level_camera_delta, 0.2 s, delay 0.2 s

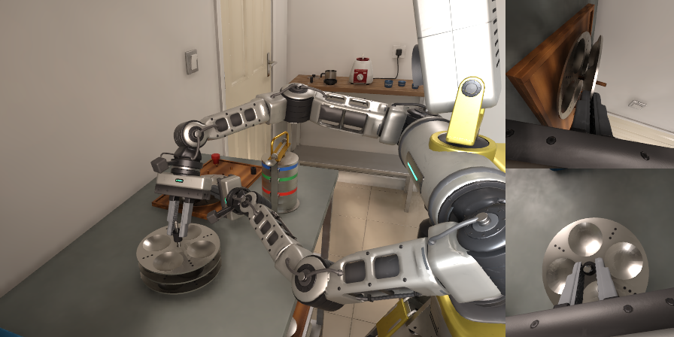R -173 462 674, -15 86 -48, -96 0 29, 18. L -124 517 952, -57 20 79, -12 -98 16, 3. Base. Camera 581, -1 43 90, 100 2 0

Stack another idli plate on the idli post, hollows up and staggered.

R500515500500500500516 L500500500500500500497 B500500500
